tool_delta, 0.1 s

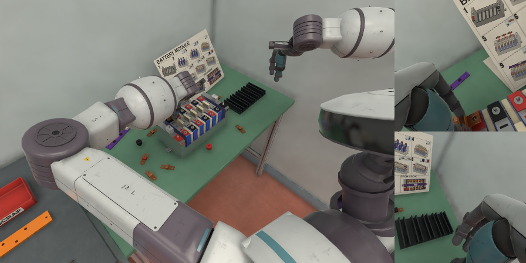R 316 550 797, 1 100 0, 6 0 100, 21, tips 21 37 154, 34 79 155, 9 79 155. L -128 707 733, 0 100 1, 76 1 -65, 4, tips 21 -41 153, 24 -76 155, 9 -55 79. Base. Camera 850, -1 75 66, 100 2 0

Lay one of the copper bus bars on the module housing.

R500500500500500500501t500500500i500500500m500500500 L500500507500500500496t502485496i502514496m500500500 B500500500
